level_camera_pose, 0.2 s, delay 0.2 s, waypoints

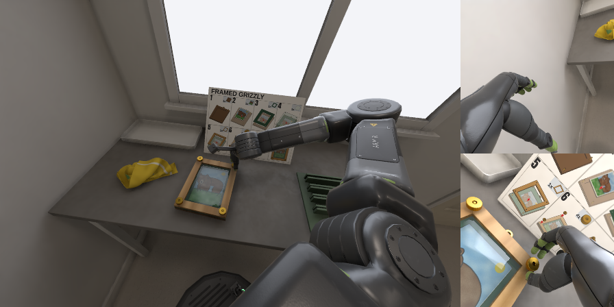R 47 489 429, 0 100 0, -5 0 100, 31, tips 15 24 125, 24 70 125, 6 70 125, -10 40 66, -22 39 60. L -481 193 -115, 0 100 0, 59 0 -81, 96, tips 15 12 123, 21 -106 124, 4 -106 125, -13 -107 122, -28 -104 102. Base. Head -36 41. Camera 541, 4 71 71, 100 -6 0
R512622357500600500495500600031t500500500i500500500m500500500r500500500l500500500 L380548221500600500559500419096t500500500i500500500m500500500r500500500l500500500 B500500500 E500500

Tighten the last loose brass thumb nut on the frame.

R512623357500600500495500600031t500500499 B500500501 E501500
